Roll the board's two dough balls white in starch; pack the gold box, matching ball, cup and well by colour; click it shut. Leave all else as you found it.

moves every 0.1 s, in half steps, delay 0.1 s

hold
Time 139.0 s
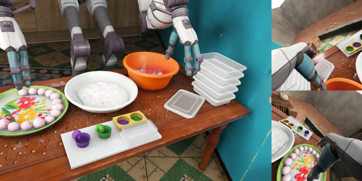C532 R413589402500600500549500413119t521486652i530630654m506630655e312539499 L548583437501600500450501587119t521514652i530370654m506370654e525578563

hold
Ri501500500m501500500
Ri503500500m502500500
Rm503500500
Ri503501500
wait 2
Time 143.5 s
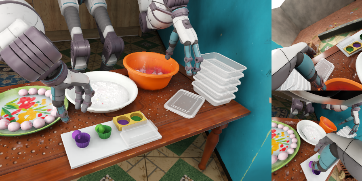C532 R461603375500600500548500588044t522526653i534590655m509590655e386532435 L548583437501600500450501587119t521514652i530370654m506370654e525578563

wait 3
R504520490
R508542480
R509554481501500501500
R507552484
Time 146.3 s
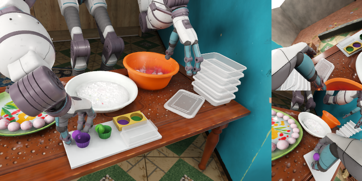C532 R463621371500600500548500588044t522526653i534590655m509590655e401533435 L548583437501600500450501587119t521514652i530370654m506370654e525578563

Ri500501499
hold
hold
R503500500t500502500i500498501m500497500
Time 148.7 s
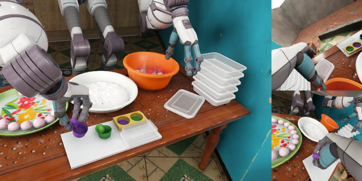C532 R461611373500600500548500588020t521538653i534579654m509578655e391534435 L548583437501600500450501587119t521514652i530370654m506370654e525578563

hold
hold
Lt522489503i501491497m500496500
Lt559453496i503475488m500480496
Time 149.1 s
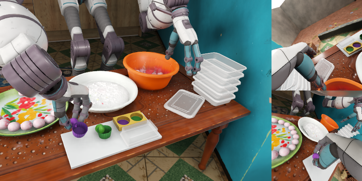C532 R460611373500600500548500588020t521538653i534579654m509578655e391534435 L548583437501600500450501587119t521514652i530370654m506370654e525578563

Lt573416475i505466479m500462488
Lt546394450i507461469m500452477
Lt495402444i505476479m501467481
Lt474438462
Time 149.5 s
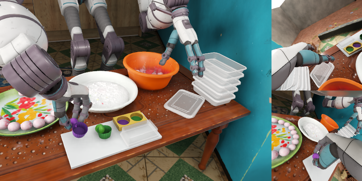C532 R460611373500600500548500588020t521538653i534579654m509577655e391534435 L548583437501600500450501587082t600435630i535335633m506331643e525578563

Lt482476485i500500499m500492491
Lt493496500i500505505m500505504
Lt495509512i502511511m500562526
Lt485517519i503528522m501621503
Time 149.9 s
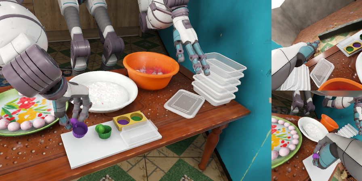C532 R460611373500600500548500588020t521538653i534579654m509577655e391534435 L548583437501600500450501587036t578376594i537326624m506314630e525578563

Lt474524519i503526519m501619450
Lt475519511i501526515m501570430
Lt483510503m500518450
Lt493504500
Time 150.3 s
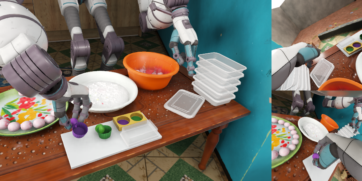C532 R460611373500600500548500588020t521538653i534579654m509577655e391534435 L548583437501600500450501587000t552398616i541356646m507449600e525578563

Lt498503502i500503501m500500492
R500502500499498499500 L497500497500502500500t499503501m500499497
R501506499497498494500 L485504483503514500500t500502500e532488495
R503512497497498492500 L471510470504528501500t499501500e560478486
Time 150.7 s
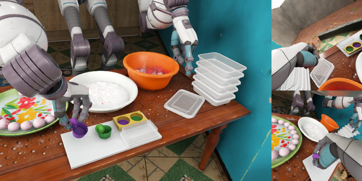C532 R461611373500600500548500588020t521538653i534579654m509577655e391534435 L548583437501600500451501587000t545403617i540364650m507450581e525578563

R504514496495498490500 L461518457506534503500e549478472
R504516496494496489500 L449522446507534504500
R503514494494496489500 L440520438506534503500e511480445
R503516494494498489500 L437520435506536503500e534468444
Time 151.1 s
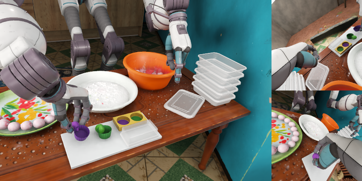C532 R462614372507600497546500589020t521538653i534579654m509577655e390535437 L540587428501600504471496596000t544404617i540364650m507450581e534573557

R503516497494498489500 L439522437506536503500e534466441
R503516497494496489500 L440522435504534504500e532462437
R501516499495496490500 L437524435506534505500e528460433
R500516497494498492500 L439522434504536504500e528452427
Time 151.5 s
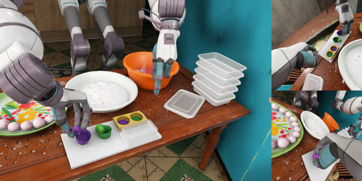C532 R463617371515599493544500590020t521538653i534579654m509577655e388537438 L527591414501600509497491600000t544404617i540364650m507450581e540566543

R500516500 L437522435504536504500e518452426
R500512500 L437522435504534504500e496456422
L437522435504534504500
L437522435504534504500
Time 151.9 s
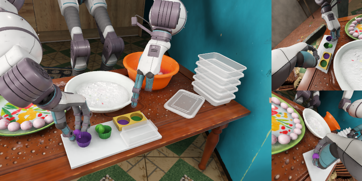C532 R463620371519598490543501590020t521538653i534579654m509577655e388538439 L514596400503599514523486596000t544404617i540364650m507450581e543556527

Ri500499501 L437522435506534503500
L437524438506534503500
L443524444504534504500
Rt500501500m500499500 L450528450504534504500e454444423
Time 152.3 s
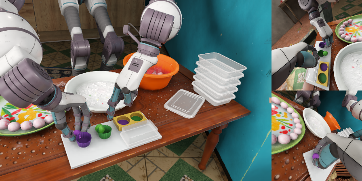C532 R463620371519598490543501590020t521538653i534579655m509577655e388538439 L500601387505598518547482586000t544404617i540364650m507450581e533547509

Ri500499500 L458526457504534501500e460434423
L464524463504532501500e460432429
L471520473501522501500e466444446
L481514479e476462464
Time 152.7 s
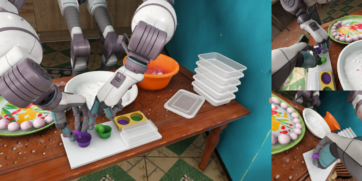C532 R463620371519598490543501590019t521538653i534578655m509577655e388538439 L491607378509597521568479570000t544404617i540364650m507450581e523534492

L490508488499502501500e490478482
Le497492492
hold
L500500500500500500500
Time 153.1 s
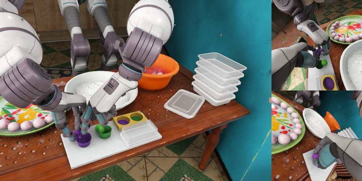C532 R463620371519598491543501590019t521538653i534578655m509577655e388538439 L488609375509597521571479567000t544404617i540364650m507450581e519527487

hold
hold
hold
L501504499
L501508496e500492494
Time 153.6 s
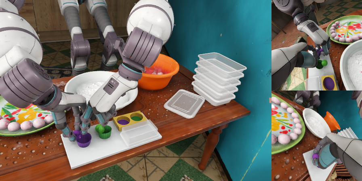C532 R463620371519598491543501590019t521538653i534578655m509577655e388538439 L488609375509597521571479567000t544404617i540364650m507450581e519527487

L501510496e500488492
L501510496e497488492
L500508497e496490493
L500510497e496492493
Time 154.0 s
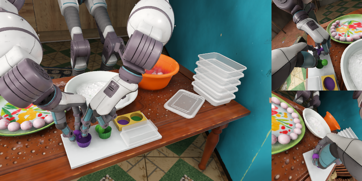C532 R463620371519598491543501590019t521538653i534578655m509577655e388538439 L488611374509597521571479567000t544404617i540364650m507450581e519525485

L499512499e497494494
L500512500e496494496
L500510500e496494496
L500510500e496494496
